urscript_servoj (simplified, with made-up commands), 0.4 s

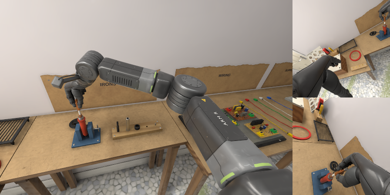R joints 101 22 -83 73 75 -63 25, 646 -43 218, 5 2 -100, 88 47 5, 6, tips 16 34 124, 24 57 126, 7 54 125, -10 42 58, -22 41 53. L joints 32 108 12 108 107 -86 21, 357 431 392, 0 0 -100, -100 0 0, 96, tips 15 12 123, 21 -106 124, 4 -106 125, -13 -107 122, -28 -104 102. Torso joints 230. Base. Head -31 28. Camera 122 -44 558, 71 -45 -54, -51 -86 5
right: servoj([1.7590, 0.3915, -1.4470, 1.2746, 1.3154, -1.1074, 0.4424])
right: rq_move(239)
right: set_thumb([0.016, 0.034, 0.124])
right: set_index([0.024, 0.057, 0.126])
right: set_middle([0.007, 0.054, 0.125])
right: set_ring([-0.010, 0.042, 0.058])
right: set_little([-0.022, 0.041, 0.053])
left: servoj([0.5613, 1.8808, 0.2113, 1.8844, 1.8668, -1.4944, 0.3645])
left: rq_move(0)
left: set_thumb([0.015, 0.012, 0.123])
left: set_index([0.021, -0.106, 0.124])
left: set_middle([0.004, -0.106, 0.125])
left: set_ring([-0.013, -0.107, 0.122])
left: set_little([-0.028, -0.104, 0.102])
set_torso([0.230])
set_base([0.000, 0.000, 0.0000])
set_head([-0.5377, 0.4896])

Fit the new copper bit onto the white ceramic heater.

right: servoj([1.8161, 0.3728, -1.4109, 1.2378, 1.3483, -1.1727, 0.4298])
right: rq_move(209)
right: set_thumb([0.016, 0.027, 0.124])
right: set_index([0.024, 0.065, 0.126])
right: set_middle([0.007, 0.063, 0.125])
right: set_ring([-0.010, 0.041, 0.059])
right: set_little([-0.021, 0.041, 0.054])
left: servoj([0.5636, 1.8795, 0.2102, 1.8846, 1.8661, -1.4957, 0.3643])
set_base([0.000, 0.000, 0.0001])
